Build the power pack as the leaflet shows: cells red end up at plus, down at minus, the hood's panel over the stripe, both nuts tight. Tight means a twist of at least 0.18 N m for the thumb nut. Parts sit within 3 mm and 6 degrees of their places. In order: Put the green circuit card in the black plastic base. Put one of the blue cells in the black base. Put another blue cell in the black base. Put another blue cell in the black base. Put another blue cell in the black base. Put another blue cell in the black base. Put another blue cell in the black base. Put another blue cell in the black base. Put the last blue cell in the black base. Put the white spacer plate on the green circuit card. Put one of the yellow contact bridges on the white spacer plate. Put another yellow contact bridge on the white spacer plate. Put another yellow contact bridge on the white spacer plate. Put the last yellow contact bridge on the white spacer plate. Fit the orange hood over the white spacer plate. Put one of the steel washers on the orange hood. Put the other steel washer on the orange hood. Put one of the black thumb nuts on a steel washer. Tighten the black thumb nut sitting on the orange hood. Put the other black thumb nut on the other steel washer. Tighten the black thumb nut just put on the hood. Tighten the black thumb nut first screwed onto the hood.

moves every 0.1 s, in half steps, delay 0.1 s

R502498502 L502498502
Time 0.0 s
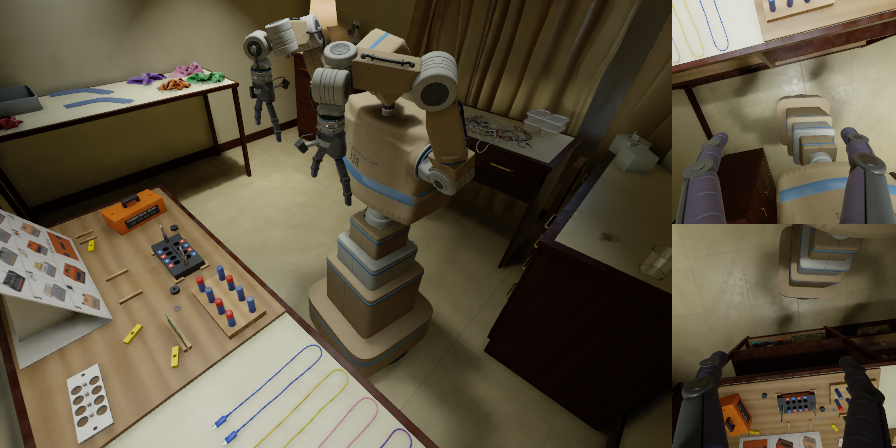C539 R454610496500600500557500418126t500426646i500574647e483550543 L505612419500600500443500582126t500575646i500426647e560552429

B500500502
B501501508
L504498500 B502502517
B502503525
R504498498 B503504533
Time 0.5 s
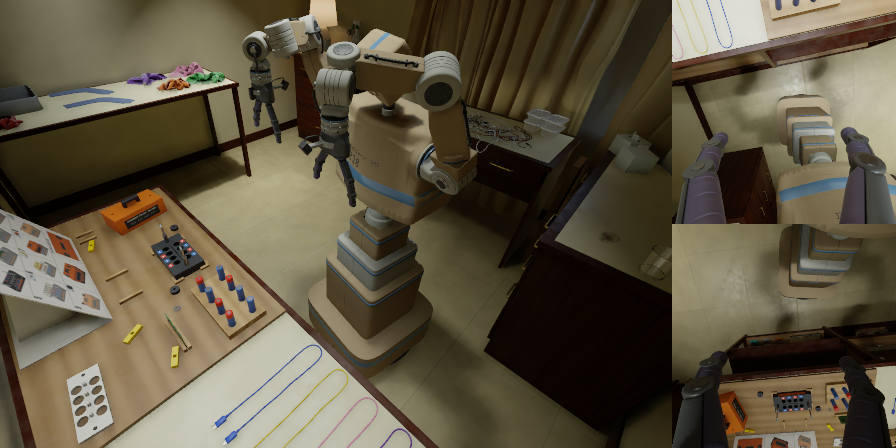C539 R454610490500600500561500421126t500426646i500574647e482550538 L508612415500600500439500579126t500575646i500426647e563552428

B504505541
B504506550
B504506555
B505507563
B506508569
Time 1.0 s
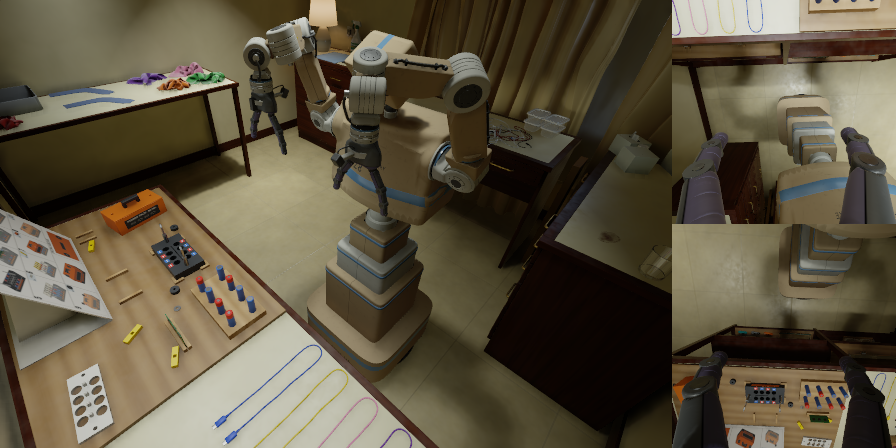C539 R460610465500600500576500436126t500426646i500574647e478550520 L529612403500600500423500564126t500575646i500426647e578552427

B506509573
B507509577
B507509580
B507510582
B507510585
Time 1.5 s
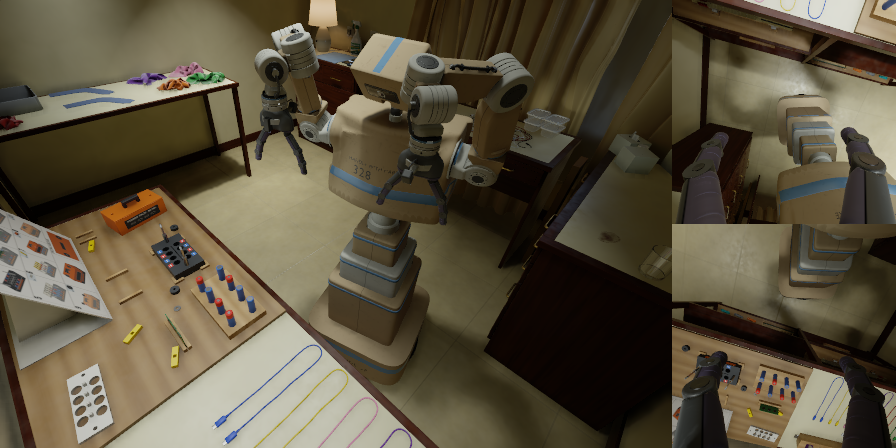C539 R475610436500600500591500458126t500426646i500574647e478550491 L558612395500600500409500542126t500575646i500426647e600552431

B507510584
B507510584
B507510583
B507510581
B506509578
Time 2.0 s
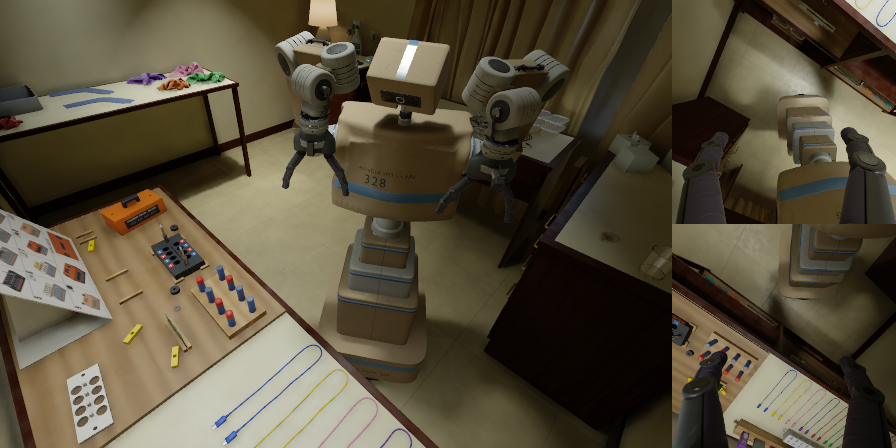C539 R504610406500600500600500490126t500426646i500574647e487550462 L596612395500600500400500510126t500575646i500426647e622552442

B506509573
B506508569
B505507563
B505507558
B504506551
